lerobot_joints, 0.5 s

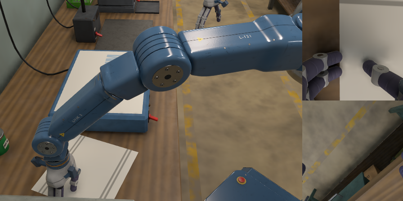R joints 117 0 66 0 -50 -90, 659 -225 942, 0 0 -100, 0 100 0, 126, tips 0 -75 146, 12 74 147, -12 74 147. L joints 106 63 52 -19 -46 68, 396 709 817, -1 1 -100, 44 -90 -1, 28, tips 0 23 145, 12 -22 146, -12 -22 146. Torso joints 781. Camera -88 850 1549, 55 -52 -65, -68 -73 1
{"right_j1.pos": 117.2, "right_j2.pos": 0.0, "right_j3.pos": 66.0, "right_j4.pos": 0.0, "right_j5.pos": -50.3, "right_j6.pos": -90.0, "right_grip.pos": 100, "right_thumb_x.pos": 0.0, "right_thumb_y.pos": -74.9, "right_thumb_z.pos": 145.6, "right_index_x.pos": 11.5, "right_index_y.pos": 73.6, "right_index_z.pos": 146.7, "right_middle_x.pos": -11.5, "right_middle_y.pos": 73.6, "right_middle_z.pos": 146.7, "left_j1.pos": 105.6, "left_j2.pos": 62.8, "left_j3.pos": 51.8, "left_j4.pos": -19.0, "left_j5.pos": -46.4, "left_j6.pos": 67.6, "left_grip.pos": 22, "left_thumb_x.pos": 0.0, "left_thumb_y.pos": 22.6, "left_thumb_z.pos": 145.3, "left_index_x.pos": 11.5, "left_index_y.pos": -22.0, "left_index_z.pos": 146.4, "left_middle_x.pos": -11.5, "left_middle_y.pos": -22.0, "left_middle_z.pos": 146.4, "t1.pos": 781.4}

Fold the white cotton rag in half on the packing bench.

{"right_j1.pos": 117.0, "right_j2.pos": -0.2, "right_j3.pos": 65.5, "right_j4.pos": 0.0, "right_j5.pos": -50.6, "right_j6.pos": -89.9, "right_grip.pos": 100, "right_thumb_x.pos": 0.0, "right_thumb_y.pos": -74.9, "right_thumb_z.pos": 145.6, "right_index_x.pos": 11.5, "right_index_y.pos": 73.6, "right_index_z.pos": 146.8, "right_middle_x.pos": -11.5, "right_middle_y.pos": 73.6, "right_middle_z.pos": 146.8, "left_j1.pos": 103.5, "left_j2.pos": 62.1, "left_j3.pos": 50.6, "left_j4.pos": -16.4, "left_j5.pos": -46.4, "left_j6.pos": 66.4, "left_grip.pos": 22, "left_thumb_x.pos": 0.0, "left_thumb_y.pos": 21.6, "left_thumb_z.pos": 145.9, "left_index_x.pos": 11.5, "left_index_y.pos": -20.2, "left_index_z.pos": 146.4, "left_middle_x.pos": -11.5, "left_middle_y.pos": -19.7, "left_middle_z.pos": 146.4, "t1.pos": 781.0}
